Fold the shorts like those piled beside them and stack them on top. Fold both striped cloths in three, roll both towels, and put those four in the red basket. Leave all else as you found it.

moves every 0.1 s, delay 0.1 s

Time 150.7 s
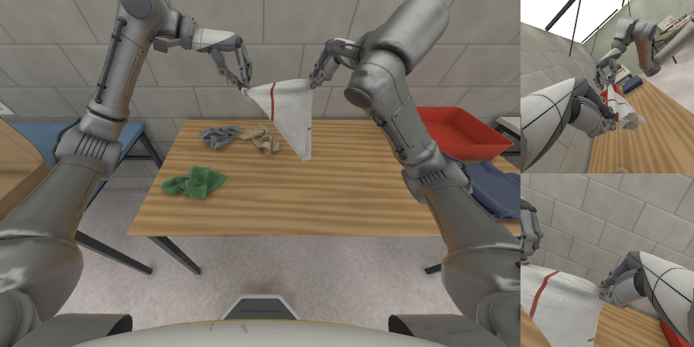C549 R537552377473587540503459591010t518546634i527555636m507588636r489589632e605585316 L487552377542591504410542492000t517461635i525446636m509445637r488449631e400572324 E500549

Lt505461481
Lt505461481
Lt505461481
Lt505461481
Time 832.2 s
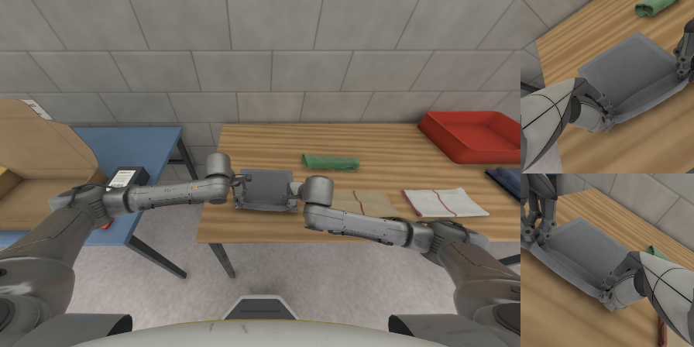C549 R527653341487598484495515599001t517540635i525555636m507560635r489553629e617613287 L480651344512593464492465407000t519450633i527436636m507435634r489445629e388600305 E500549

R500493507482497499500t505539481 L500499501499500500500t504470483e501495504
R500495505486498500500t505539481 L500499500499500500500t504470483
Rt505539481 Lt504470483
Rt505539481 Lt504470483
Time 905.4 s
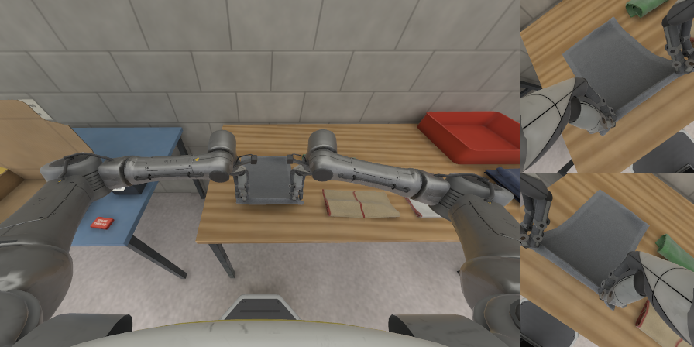C549 R530640340490584446490553584000t518545634i525552635m506556637r489552632e618589304 L484640340510584446490447416000t517456635i525449635m506443637r489448632e391583315 E500549

R499512487492499500500t504534482 L499512486491501500500t502479493
R500513486492498499500t504534482 L500512487492501501500t502479493
R500513486492498499500t504534482 L500512487492502501500t502479493
R500510490493499500500t504534482 L500509490494501500500t502480492
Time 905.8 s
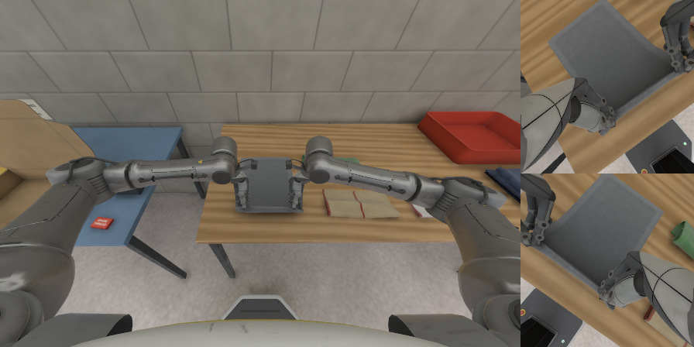C549 R530645334492577437489563577000t518545634i525552635m506556637r489552632e617591304 L484645334508577436489437423000t517456635i526449635m506442638r489448632e392586315 E500549

R500504495t504534482 L500505494497500500500t502480492
Rt504534482 L499501497499500500500t502480492
Rt504534482 L499499499t502480492
Rt504534482 Lt502480492
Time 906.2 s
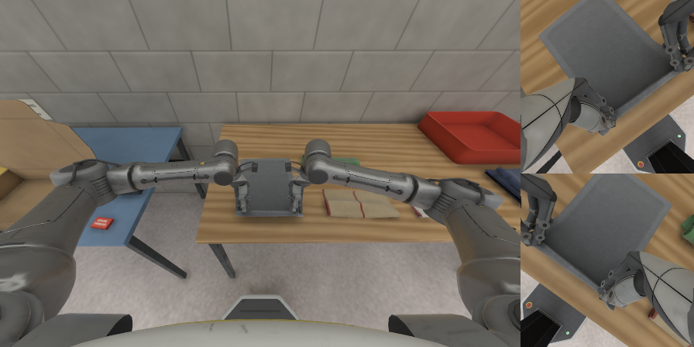C549 R530647332492574433488566574000t518545634i525552635m506556637r489552632e617592304 L484647332508574433488434426000t517456635i526449635m506442637r489448632e393588314 E500549

Rt504534482 Lt502480492
Rt504534482 L500499499t502480492
Rt504534482 Lt502480492
R500501502498500499500t504534482 L500501502498500500500t502480492
R500503507494499499500t504534482 L500503508494501500500t502480493
R500505512491499500500t504534482 L499505513492501501500t502480493e512496509
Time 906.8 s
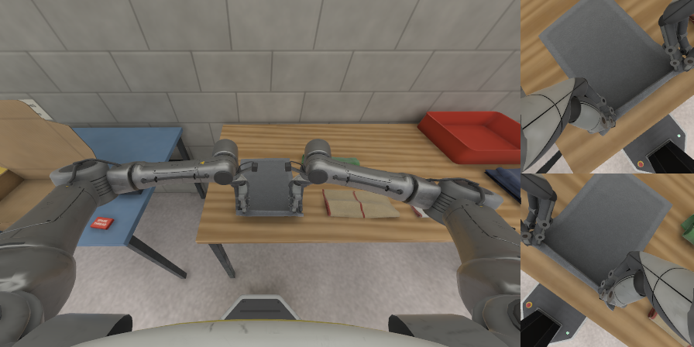C549 R530647333492573432488567573000t518545634i525552635m506556637r489552632e616592304 L484647333508573432488433427000t517456635i525449635m506443637r489448632e393588315 E500549

R500505515491499500500t504534482 L499505514491501501500t502479493e514496510
R500505513493499500500t504534482 L500505512492501500500t503478492m500510495e513498508
R500505510496499500500t504534482 L500505509t503474490i496512495m500512495
R500505507498500500500t504534482 L500504508498501500500t502480492i497509496m500510495
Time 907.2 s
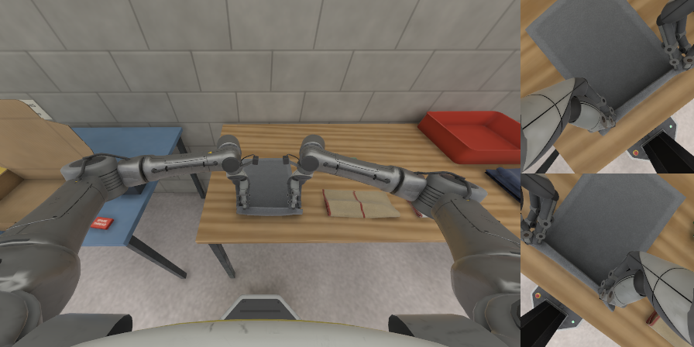C549 R530649338493564424487575564000t518545634i525552635m506556637r489552632e611592308 L484649337507564423487424436000t517456635i526449635m506442637r489448632e398586318 E500549

R499505506499500499500t504534482 L500505507t502480492
R500505507499500499500t504534482 L500505508499500500500t502480492
R500505508t504534482 L499506508t502480492
R500505508499500500500t504534482 L499505508499500500500t502480493
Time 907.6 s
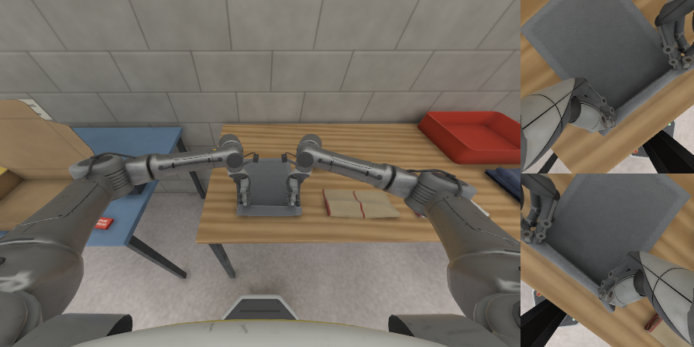C549 R530651341494562422488577562000t518546634i525552635m506556637r489552632e608593310 L484652341506562421487423438000t517456635i526449635m507442637r489448632e401587319 E500549

R500504508t504534482 L500504508t502480493
R500503508t504534482 L500503508t502480493
R500503508t504534482 L500503507t502480492
R500503508t504534482 L499504507t502480492
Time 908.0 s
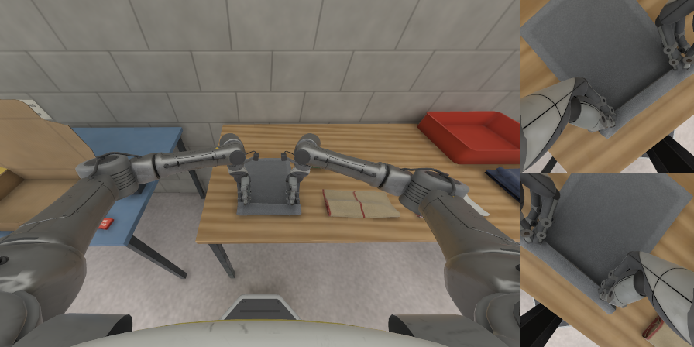C549 R530653345494561421487578561000t518546634i525552635m506556637r489552632e606593311 L484654345506561421486422439000t517455635i526449635m507442637r489448632e403588320 E500549

R500503508t504534482 L500504508t502480492
R500503508t504534482 L500503508t502480492
R500504508t504534482 L500503508t502480492
R500503504t504534482 L499503504t502480493
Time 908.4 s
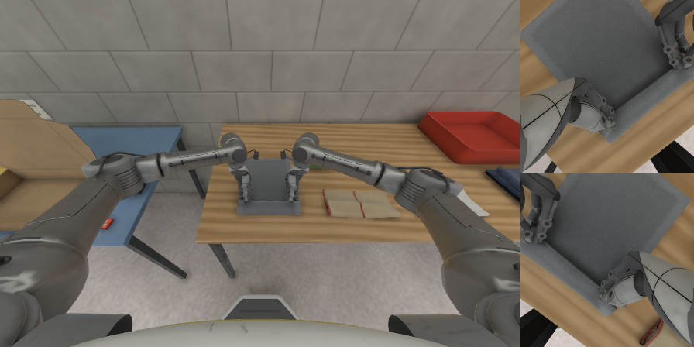C549 R530655348494561421487578561000t518546634i525552635m506556637r489552632e603593313 L484655348506561421486422439000t517456635i526449635m507442637r489448632e406588321 E500549

R500501497t504534482 L499501497t502480493
R500500491t504534482 L500500491t502480493
R500500489t504534482 L500500490t502480492
R500500490t504534482 L499500490t502480492
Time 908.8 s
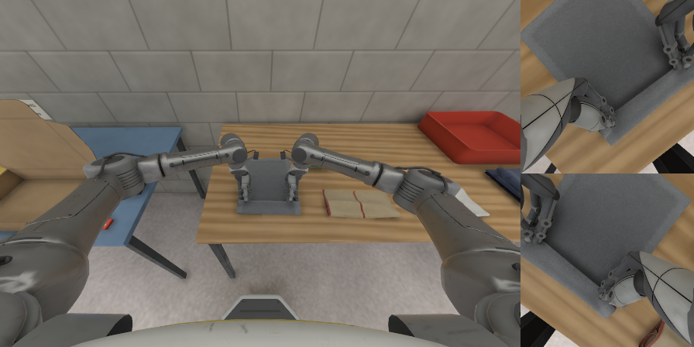C549 R530656348494561421487578561000t518546634i525552635m506556637r489552632e603594312 L484656348506561421487422439000t517455635i526449635m507442637r489448632e406589320 E500549

R500500491t504534482 L499500491t502480492
R500500493t504534482 L499500492t502480492
R500499495t504534482 Lt502480492
Rt504534482 Lt502480493
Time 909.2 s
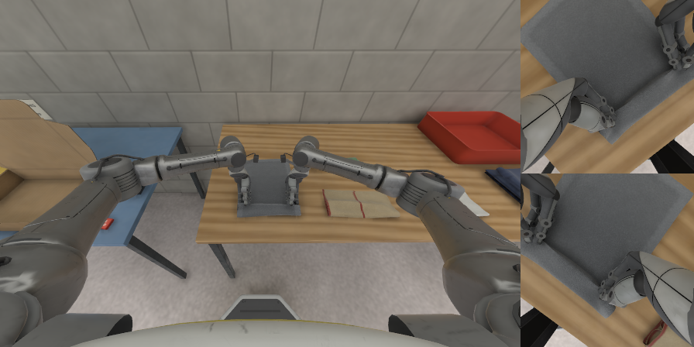C549 R530656345494561421487578561000t518546634i525552635m506556637r489552632e605595311 L484657345506561421486422439000t517456635i526449635m507442637r489448632e404589319 E500549

Rt504534482 Lt502480493
Rt504534482 Lt502480493
Rt503530485i495484492m500490494r500501500 L500499498t502483494i496506497m499508496r500498500
R500497498501500500500t501512494i499498498m500500497r500508500 L500497497501500500500t500496497i498497500m499499497r500492500
R500496497502500500500t498491500i501512501m500511499r500516500 L500496497502500500500t498510499i500486501m499490498r500484500
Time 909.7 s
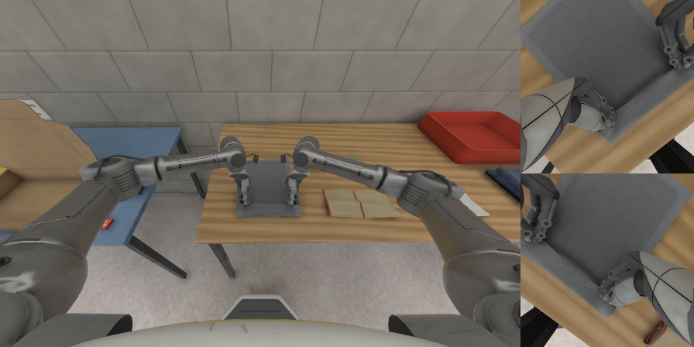C549 R530656345494561421488578561000t518546634i525552635m506556636r489552632e605595311 L484657345506561421486422439000t517455635i526448635m507442637r489448632e404590319 E500549

R500496497502500500500t497483500i500517501m500511498r500518500 L499496497502500500500t498514499i501485501m500489498r500480501
R500496497502500500500t497483501i500516501m500514501r500512500 L499496497502500500500t497518500i500482500m500488499r500488500
R500496497502500500500t498490501i499510500r500506500 L499496497502499500500t498511500i499484500m500490500r500494500
R500496497502500500500m500507501r500503500e503496501 L500497498502499500500t499504500i498487499m500492500r500497499
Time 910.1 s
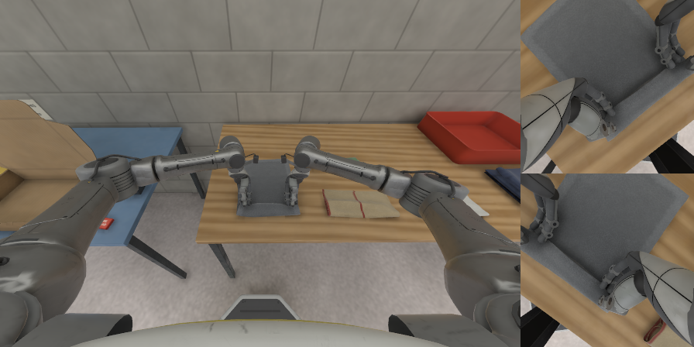C549 R530655344494563423487576563019t516532634i526568636m506567634r489570632e606594311 L484655344506563423487424437018t516467634i526435635m506432635r489430632e402589319 E500549

R500496497502500500500 L500497498t500499500i498490500m500494500
R499496499503501500500 L499497499502500500500m501496501r500499500
R499496502504501501500 L499498502504500500500r500501500
R500497504505501501500m500499500 L500498503506499500500i500496501m501500501r500501500
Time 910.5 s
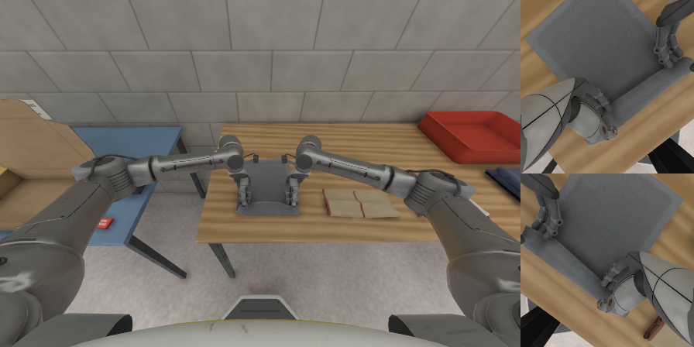C549 R530654344493566425488574566027t515529635i525572636m506574635r489573632e608593310 L484654344507565425487426434030t515471634i524425634m506424634r489427631e401588319 E500549

R500497504506501500500m500498500 L500497504506499500500i500498502m501501501
R500495503509501500500 L499495503508499500500i500499502m501503501
R500491500512502500500 L499491500513498499500i500500501m501504500
R500487496515502500500 L499488497516498499500i500501500m501505499
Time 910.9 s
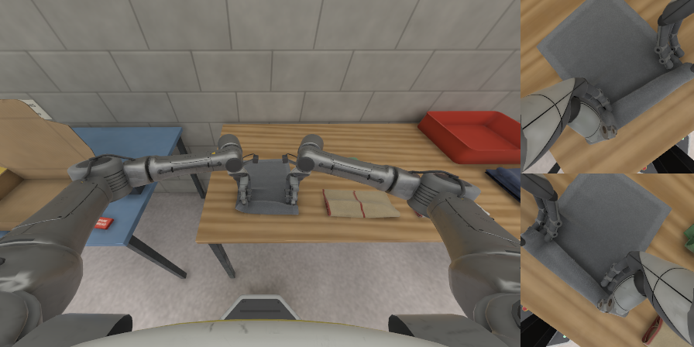C549 R530653346492572431488568573027t515529635i525572636m506572635r489573632e610592309 L484653346507572431488432428031t515471634i524424636m506423636r489428631e399588318 E500549

R500486495517502500500 L500486495517498499500i500501500m501505499
R500489494517502501500 L500489494516497499500i500501500m500505498
R500495491516502501500 L500494491516497499500i500501500m500505498
R500498489516502501500 L499498488516498499500e489507489
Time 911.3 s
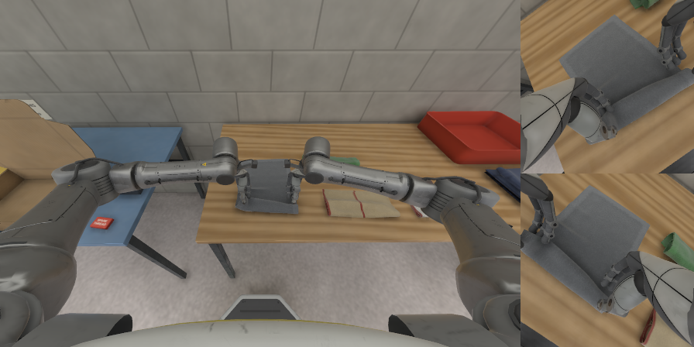C549 R530648346490586450490549587027t515529635i525572636m506572635r489573632e616592304 L484649346510586450490451413028t515470634i525427635m507426636r489428631e393588314 E500549

R500499488516503500500 L499499487516498500500m500504499
R500499487516503501500 L500499488516498500500i500500501
R500500487516502501500 L500500488516498499500
R500500488516502500500 L500500487516498499500
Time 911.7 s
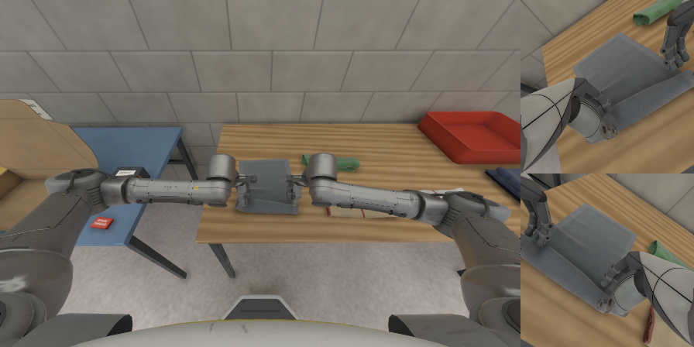C549 R530648342488595472493528596027t515529635i525572636m506572635r489573632e621597296 L484649342512595472493472404026t515470634i525429635m506429635r489428631e389592310 E500549

R500501488516502500500 L499500488516498499500
R499501488516502501500 L500501488516498500500i499499500m500501500
R500501488516502501500 L500501488516497500500m501500500
R500501491513502500500e500514484 L500501491513498499500
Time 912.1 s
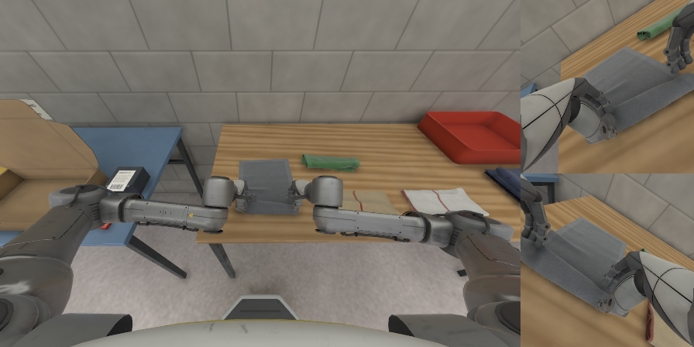C549 R530648339486599495496505600027t515529635i525572636m506572635r489573632e623605287 L484649339514599495495495400025t515470634i525429636m506430635r489428631e387600304 E500549

R500501495 L500501495i500499499m500499500
hold
R500501500500500500500
hold
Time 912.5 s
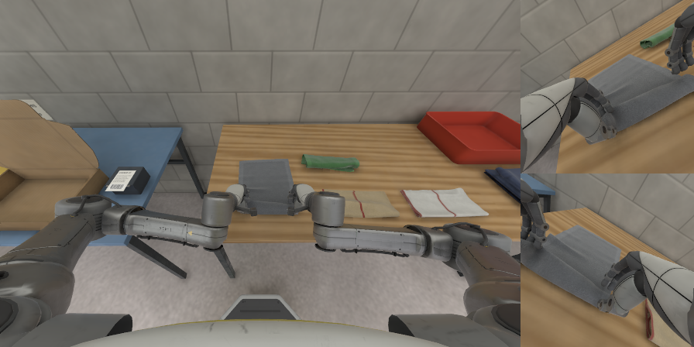C549 R530649337486599507498493600027t515529635i525572636m506572635r489573632e623609283 L484649337515599507497507400026t515470634i525428635m506429635r489428631e387604301 E500549

Lm500499500
L499500502i500501500
L499501508498500501500e500492507
L500502513496500501500m501499501
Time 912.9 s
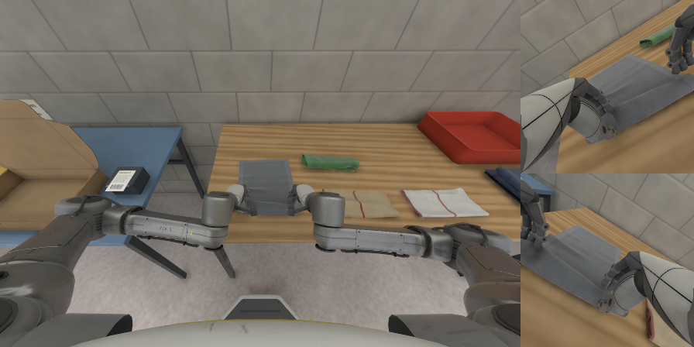C549 R530649337486599507498493600027t515529635i525572636m506572635r489573632e623609283 L484649338514599506497507400026t515470634i525427635m506429635r489428631e387604301 E500549

L500502515495501500500
L500501513
L499498511502500500500i500502500
L500497509506499500500m500498500
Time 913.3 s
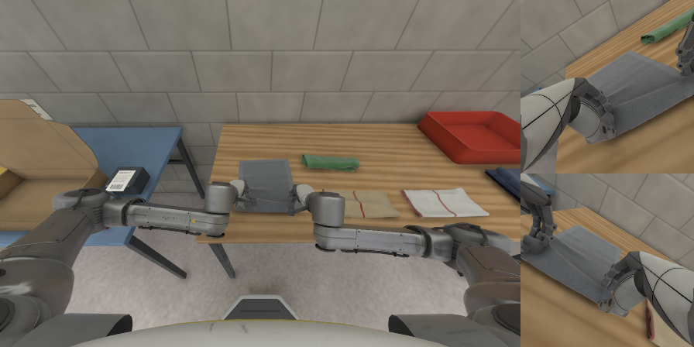C549 R530649337486599507498493600027t515529635i525572636m506572635r489573632e623609283 L484650343514599500496501400026t515470634i525427635m507429635r489428631e388601303 E500549

L500498508508499499500i499502500
L500499506507499499500
hold
Lm500499501
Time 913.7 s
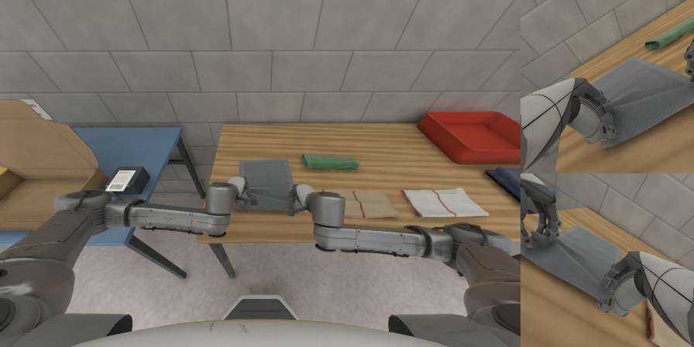C549 R530649337486599507498493600027t515529635i525572636m506572635r489573632e623609283 L484650347515598509497510401026t515470634i525428636m507428635r489428631e388602303 E500549

hold
Li500502499
R499499499
hold
Lm500499500
Li500493500
Li499488501
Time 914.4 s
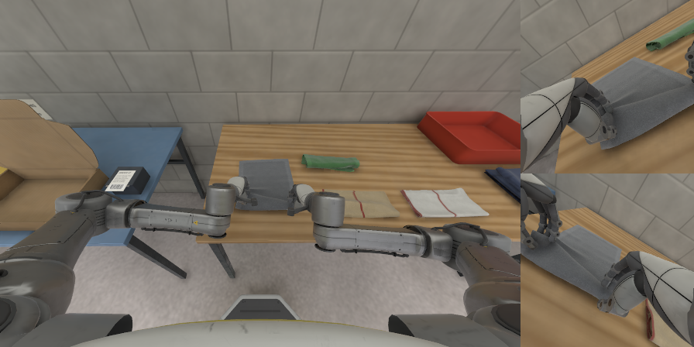C549 R530649337486599507498493600027t515529635i525572636m506572635r489573632e623609283 L484650347514598510498511401026t515470634i525429635m507428636r489428631e388602303 E500549

Li499485502
Li499485501
Li500485500
Li501486499
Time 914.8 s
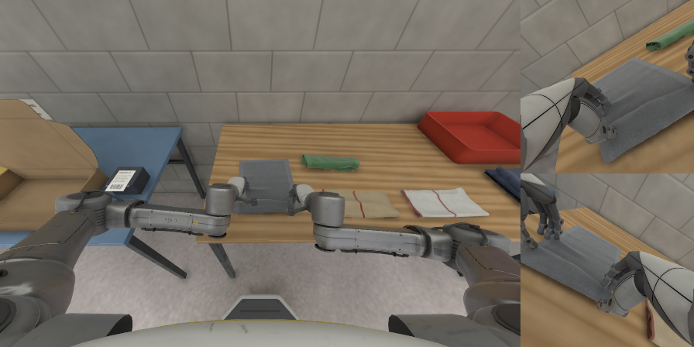C549 R530649337486599507498493600027t515529635i525572636m506572635r489573632e623609283 L484650347514598510498511401035t515470634i524411637m507427636r489428631e388602303 E500549

Li501489499
hold
hold
hold
R497501499502500500500t500499500i500501500m500501500r500501500 L497500494i500503500m500501500
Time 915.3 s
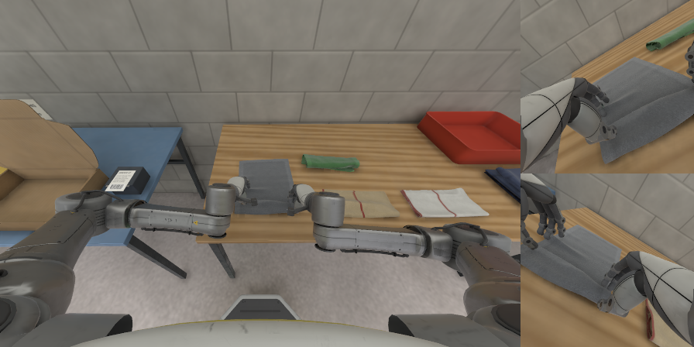C549 R530649337486599507498493600027t515529635i525572636m506572635r489573632e623609283 L484650347514598510498511401042t515471634i525398635m507427636r489428631e388602303 E500549

R494503499503501500500 L495502488501500500500i500507500
R494504498504501500500 L496503484502500500500i500510500e496504494
R497503498504500500500 L499503484i500510500
R499504498504500500500 L500504484501500500500i500510500
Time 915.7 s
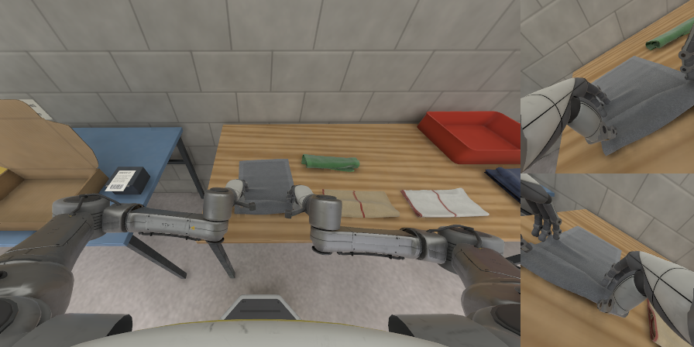C549 R529650337486599510499490599028t515528635i525573636m506573635r489574632e621611282 L483650344514598512498512401038t515471634i525405635m507428636r489428631e387604300 E500549

R500504499504501500500 L500504484501499500500i500511500
R500504499504501500500 L500503484502499500500i500511500
R500504499504500500500 L500504486502500500500i500511500
R500507499 L500507491i500504500
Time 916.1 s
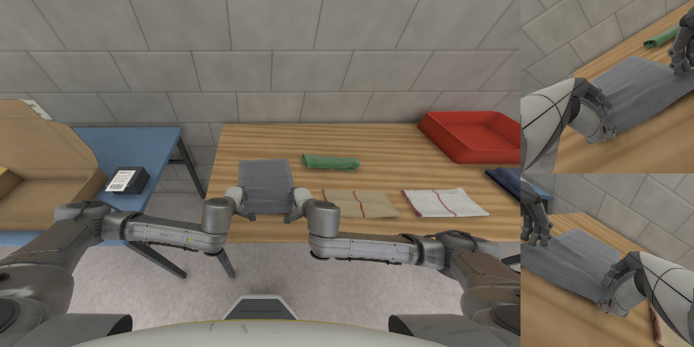C549 R529652337486598516499484599028t515528635i525573636m506573635r489574632e621614280 L483652338514598514499514401031t515470634i525418636m507428636r489428631e387607297 E500549

R500509499 L500509496t500494499m500502499
R500511499 L500511499t500501500i500502500m500500499e500501499
R500510499 L500511499t500501500i500501500
R500508499 L500508499i500505500
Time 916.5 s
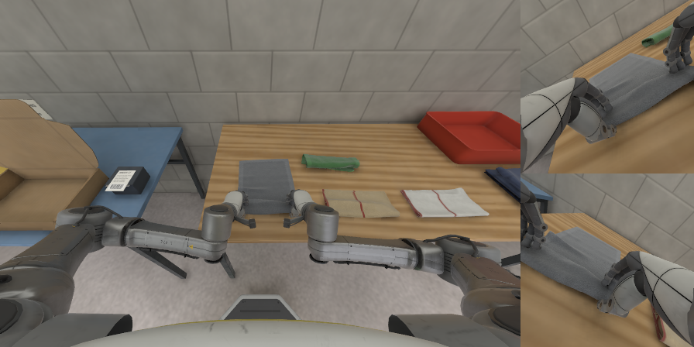C549 R529655337486597518499482598028t515528635i525573636m506573635r489574632e621615278 L483656336514598515498515401026t516468634i525423636m507429635r489428631e387609296 E500549

R500505499 L499505499m500499501
R499504499 L499503499t500501500
R499504499e500499501 L500503499
Re500499502
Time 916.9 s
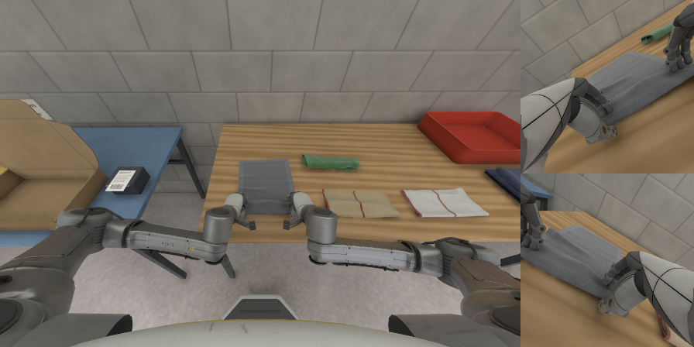C549 R529658337486597518499482598028t515528635i525573636m506573635r489574632e620616277 L483659336514598515498515401027t515470634i525428636m507428635r489428631e387610295 E500549

L500501500
Lr500499500
hold
Rt501504500i500498500m500498500r500497500 Lt500499500i500502500m500502500r500501500
R500501500501501500500t501507500i500494500m500495500r500494500 Lt501496500i500505500m500505500r500504500
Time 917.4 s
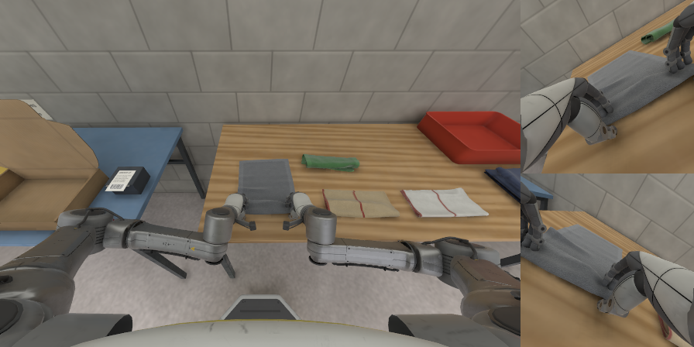C549 R529659338486597518499482598028t515528635i525573636m506573635r489574632e621616277 L483659336514598515498515401027t515471634i525428636m507428635r489427631e387610295 E500549

R500501501502501500500 L500501501501500500500i500505500
R500501501503500500500t501506500i500494500m500495500r500494500 L500501501502500500500t501496500i500506500m500505500r500504500
R500501500503500500500t501506500i500494500m500495500r500494500 L500501500502500500500t500497500i500506500m500505500r500504500
R500501500503501501500t501506500i500494500m500495500r500494500 L499501500502499500500t500497500i500506499m500505500r500504500
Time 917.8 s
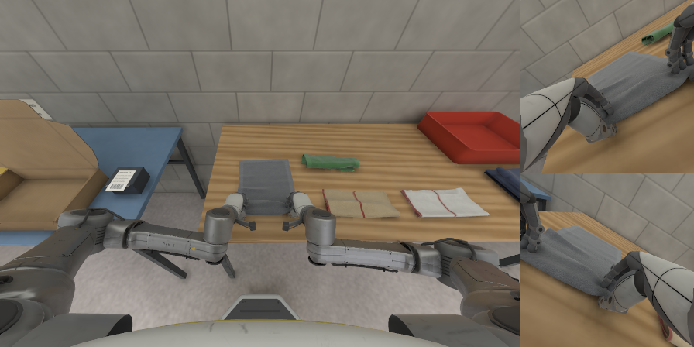C549 R529658338486597521500479598017t516535635i525567636m506569635r489568632e620617276 L483659337514598516498517401018t516467634i525433636m507433635r489432631e387611295 E500549

R500500500503501501500t501506499i500493499m500495500r500494499 L499501500502499500500t500497500i500506499m500505500r500504500
R500501501503500500500t501508499i500492499m500495500r500493499 L500501500502500500500t500497500i500506500m500505500r500504500
R500501501503500500500t501508499i500492499m500494500r500494499 L500501500502500500500t500497500m500505500r500504500
Ri499494500m500494500r500495500 L500501501502500499500t501496500i500505500m500505500r500504500
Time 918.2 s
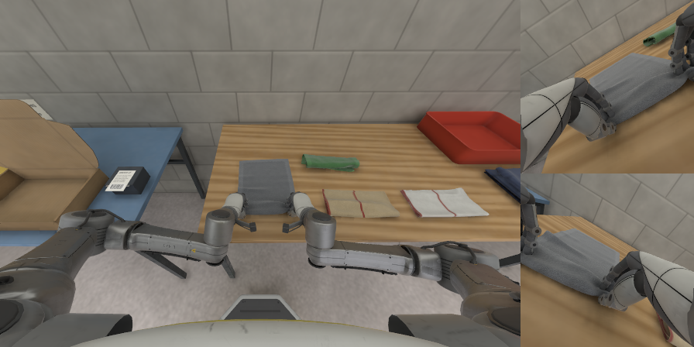C549 R529658339486596525500474597007t517539635i525561636m506564636r489561631e620618275 L483659337514597520499520402009t516464634i525440635m507438635r489436631e387611294 E500549

R500501499501501500500t501507499i499493499m500495500r500495500 Li500506499m500505500r500505500
Rt501503499i499492498m500494499r500495500 L500501500501500500500t501495500i500506499m500505500r500505500
Rt502517494i498489496m500495497r500495500 Lt501494500i499506499m500506500r500505500
Rt504531488i496482493m499491496 Lt501494500m500500499r500505500
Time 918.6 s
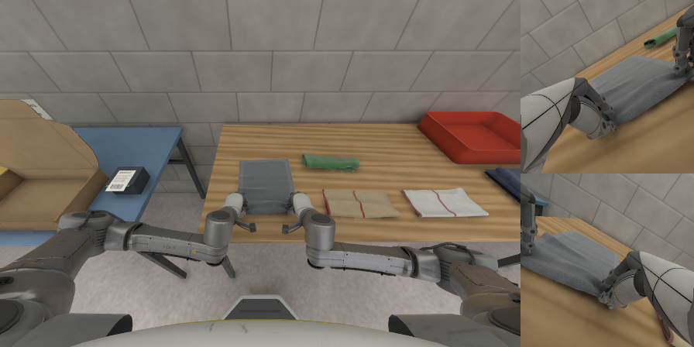C549 R529658339486595528501472596003t517540636i526558637m507560636r489555632e620619274 L483659338514596522499522403003t516462635i526445636m507442636r489441631e387612294 E500549

Rt506541480i494477489m499489494 L500502498t501496499i499501499m499502499r500505500
Rt505539481 Lt502483494i498506497m499507497r500505500
Rt505538481 Lt503471488i497512495m499511496
Rt505538481m500489495 Lt505463482i496516492m499514494
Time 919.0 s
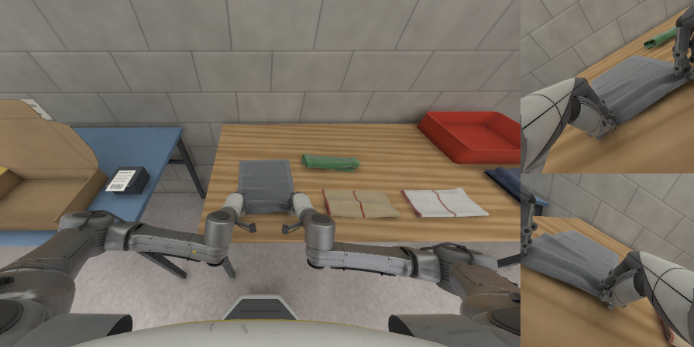C549 R529658339486595528501472596000t517544635i527558637m506559635r489553632e620619274 L483658338514596522499523403000t517460635i524451634m506443636r489446632e387612294 E500549

Rt505537481 Lt505464482
Rt505537481 Lt504465483
Rt505537481 Lt504467483
Rt505537481 Lt504467483i495519490
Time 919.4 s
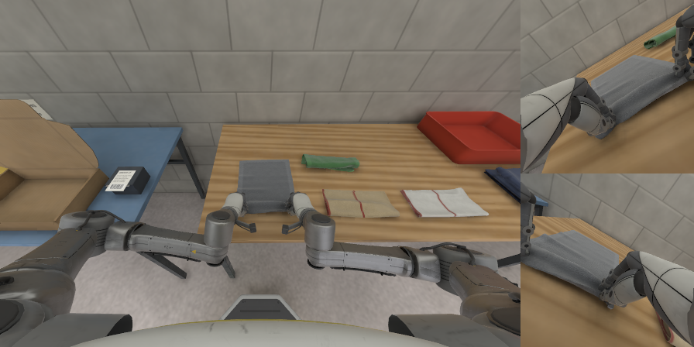C549 R528658339486595528501472596000t517544635i526559637m507559635r489552632e620619274 L483659338514596522499523403000t518455634i524448635m506451633r489449632e387612294 E500549

R501501500499500500500t505537481 L500501499t504468483
R501497501496499500500t505537481 L499498500497500500500t504468484
R501493501492499500500t505537481 L499493500494500500500t504469484
R501490501490499499500t505537481 L499490500493500500500t504469484
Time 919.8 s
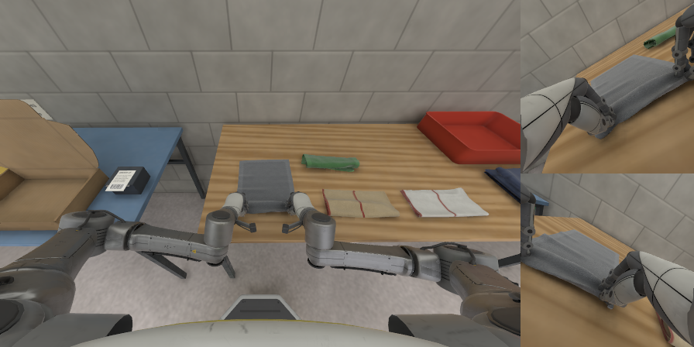C549 R529658339485596526500474597000t517544635i526559637m507559635r489552632e620618275 L483658338514597521499521402000t518453633i525447635m506453632r489449632e387611294 E500549

R500488501490499499500t505537481e502485518 L500488500493501500500t503470484e498486511
R500487501491499500500t505537481e502484519 L500488500493501500500t503470484
R500489500491499500500t505537481 L499489500493501500500t503470484
R500493499t505537481 L500492500495501500500t503470484
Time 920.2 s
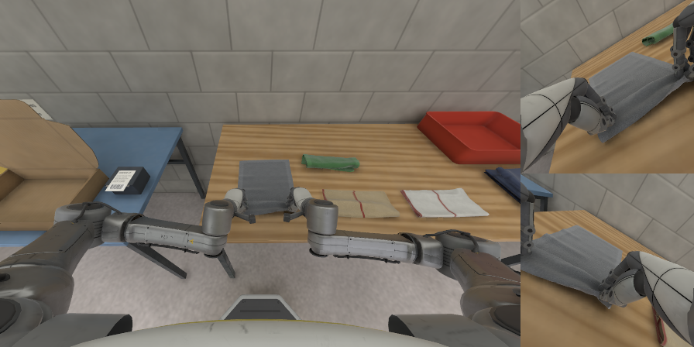C549 R529654339486598512499488599000t517544635i526559637m507558635r489551632e621612281 L482654338514598511498511401000t518453633i526446636m506453632r489449632e386607298 E500549

Rt505537481 L500496499t502479490i495515493m500500499r500498500
Rt505537481 Lt502479490i496513493r500496500
R500499499t505537481 Lt502477489i495514493
Rt505537481 Lt503470484i494518491m500504498
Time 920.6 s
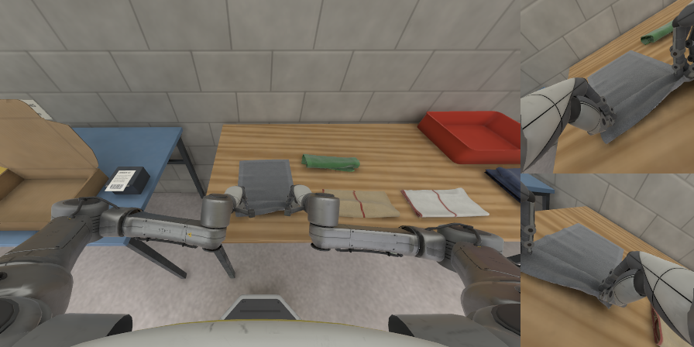C549 R529652339486599507498493600000t517544635i526559637m507558635r489551632e621610283 L482652338514599506497507400000t518452633i527446635m506451632r489447631e386605299 E500549

Rt505537481 Lt505476488i496515493m500502499r500499500
Rt505537481 L500500496501500500500t503487492i500507496m500495501r500495500
Rt505537481 L500501493502499500500t499509499i501490501m500488502r500486501
Rt505537481 L500502491503499500500t496524501i498485500m500476503r500481501
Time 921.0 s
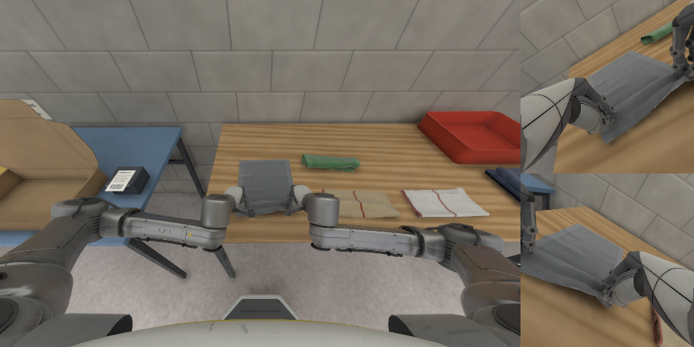C549 R529652339486599507498492600000t517544635i526559637m507558635r489551632e621610283 L482653337514599507497507400000t519450632i528445635m506450632r489444631e386605299 E500549

Rt505537481 L500503491503500500500t496525502i500482501m500479503r500487500
Rt505537481 L500503491503500500500t497517502i500487500m500486501r500492499
Rt505537481 L500503492
Rt505537481 L500504495502500500500t500501501i499498500
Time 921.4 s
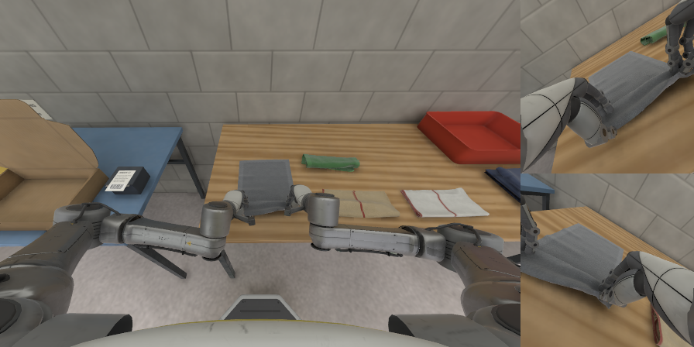C549 R529652339486599507498492600000t517544635i526559637m507558635r489551632e621610284 L482654334514598511498511401032t515474633i526426636m506427635r489426632e386608296 E500549

Rt505537481 L500506497501500500500
Rt505537481 L500508499
Rt505537481 L500507499t500499500e500500500
Rt505537481 L499506500t500499500i500501499m501500500
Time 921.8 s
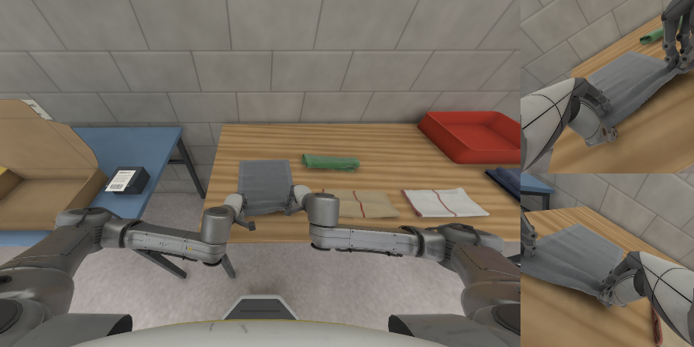C549 R529652339486599507498492600000t517544635i526559637m507558635r489551632e621610284 L483656333514598512498513401035t514475634i525424636m506425635r489424631e386610295 E500549

Rt505537481 L499504500
Rt505537481 L500504499
Rt505537481 L500503499
Rt505537481 L500502499
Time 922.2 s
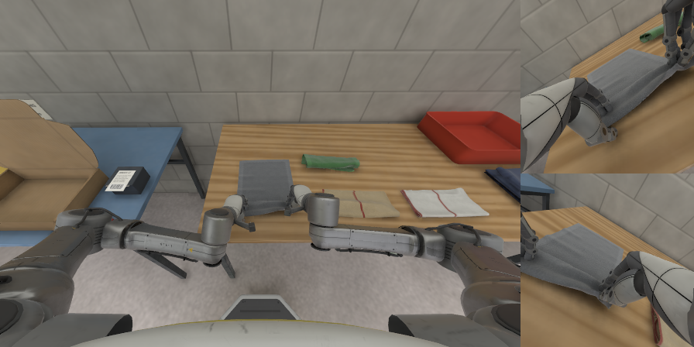C549 R529652339486599507498492600000t517544635i526559637m507558635r489551632e621610283 L482659333514598512498513401033t515474634i525425635m507425635r489424631e386610294 E500549

Rt505537481
Rt505537481 Lm500499501
Rt505537481
Rt505537481
Rt505537481 Lt500499500i500501500m500501500r500502500
Rt505537481 L500501500501500500500t501496500i500504500m500505500r500505500
Rt505537481 L500501501502500500500
Rt505537481 L500501501503499500500t501496500i500504500m500504500r500505500
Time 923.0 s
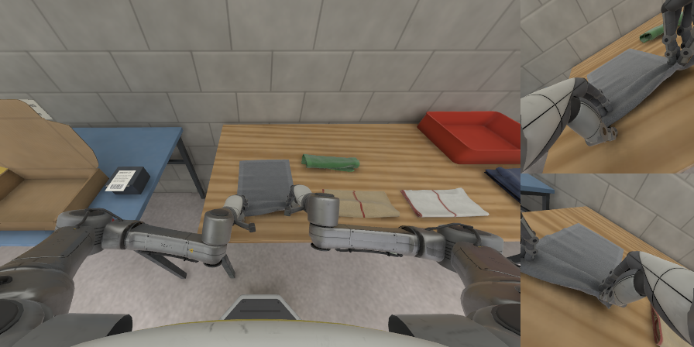C549 R529652339486599507498492600000t517544635i526559637m507558635r489551632e621610284 L482659334514598513498513401031t515473634i525426635m507427635r489426631e387611294 E500549

Rt505537481 L499501500504499499500t501497500i500504500m500505500r500505500
Rt505537481 L499501500504499499500t500497500i500504500r500505500
Rt505537481 L500502501503500500500t500497500i500504500m500504500r500506500
Rt505537481 L500502502503500500500t500497500i500505500m500505500r500506500
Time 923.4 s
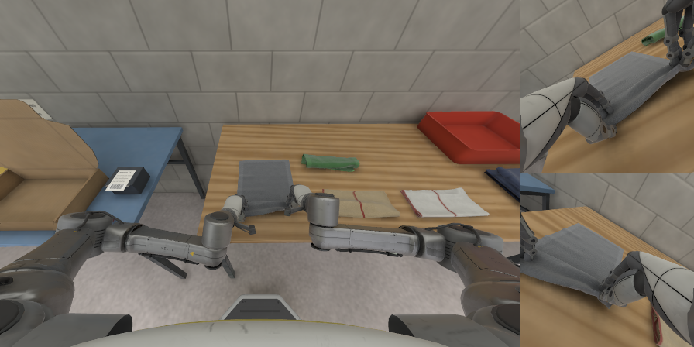C549 R529652339486599507498492600000t517544635i526559637m507558635r489551632e621610284 L482659335515597518499519402021t515468634i525431635m507432635r489432632e387612293 E500549

Rt505537481 L500502502503499500500t500497500i500505500r500506500
Rt505537481 L500501502504499500500t500497500i500505500m500504500r500506500
Rt505537481 L500501501504499500500t501497500i500505500m500505500r500506499
Rt505537481 L500502501504500499500t501496500i500505500r500507499
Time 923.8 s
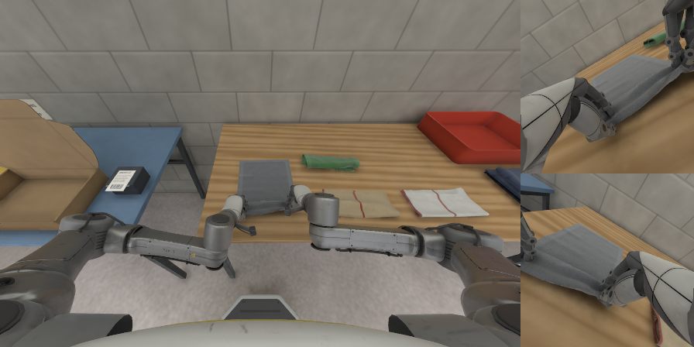C549 R529652339486599507498492600000t517544635i526559637m507558635r489551632e621610284 L482659336514596523500523403013t516466634i525437635m507437635r489438632e387613293 E500549

Rt505537481 L500502501503500499500t501496500i500505500m500505500r500506499
Rt505537481 L499502501t501495500i499506500m500505500r500506500
Rt505537481 Lt501495500i499506500m500505500r500505500
Rt505537481 Lt501494500i499507499m500505500
